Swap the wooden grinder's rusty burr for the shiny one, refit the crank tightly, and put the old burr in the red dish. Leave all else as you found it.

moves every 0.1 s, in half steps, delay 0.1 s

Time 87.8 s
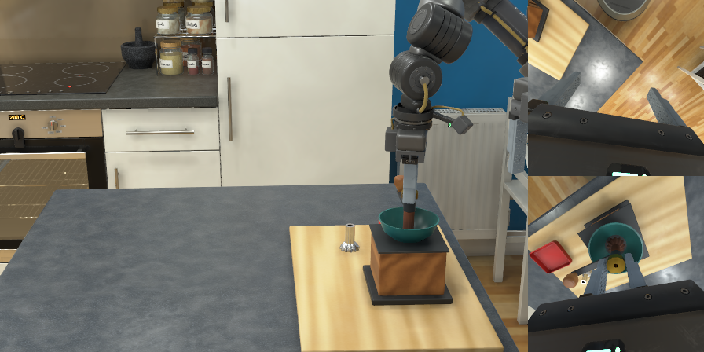C520 R558632586501600500477500403037e580539640 L586594498500600500543500410110e657515482

hold
hold
R502500499500524500500
R503500500500562500500
R503500500500594500500
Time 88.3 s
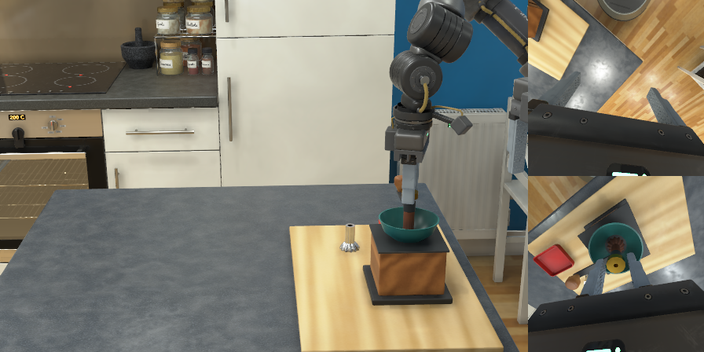C520 R558632586501600500466500406037e580539640 L586594498500600500543500410110e657515482

R500500500498608501500e496508505
R500500500498614501500
R500502500499616498500
R500500500499616498500
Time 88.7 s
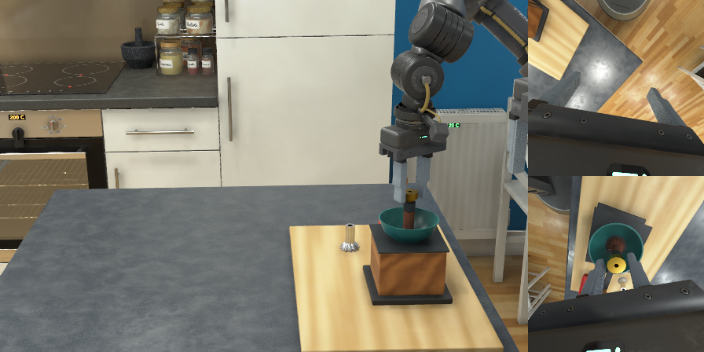C520 R558633586500600500406500467037e580540641 L586594498500600500543500410110e657515482

R500500500500616500500e497504502
R502498499500616500500
R502500499499616498500
R500500500499616498500
